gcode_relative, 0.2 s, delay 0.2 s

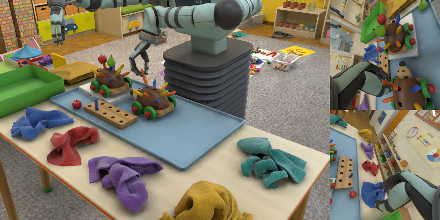R 639 -216 266, -1 0 -100, 77 64 0, 32, tips 13 17 105, 20 61 105, 5 62 106. L 473 36 148, 0 37 -93, -71 65 26, 5, tips 13 -31 104, 20 -49 105, 5 -48 105. Base. Camera 1284 852 609, -66 -58 -47, -65 76 -1

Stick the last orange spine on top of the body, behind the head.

T2 G91 G1 X0.2 Y0.0 Z-0.7 A0.0 B0.0 C0.0 S0.0
